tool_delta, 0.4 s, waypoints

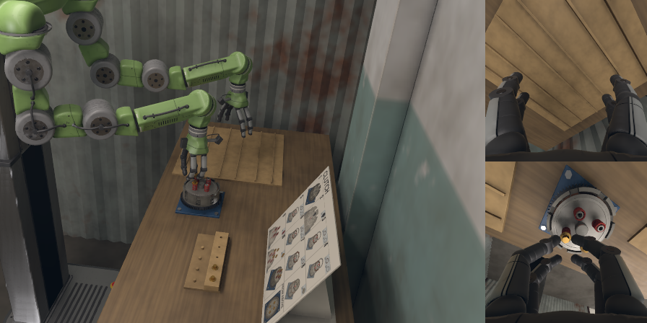R -102 874 1363, -9 100 -5, 45 0 -89, 15, tips 18 -15 147, 18 16 147, -18 15 147, -18 -15 147. L 35 854 1700, 0 100 0, -64 0 77, 126, tips 18 76 146, 18 -76 146, -18 -71 147, -18 72 147. Base. Camera 975, 4 51 86, 100 -8 0

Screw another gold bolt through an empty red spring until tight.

R501503500498500482499t500502500i500498500m500499500r500500500 L500500499500500500500t500500500i500499499m500500500r500500500 B500500500
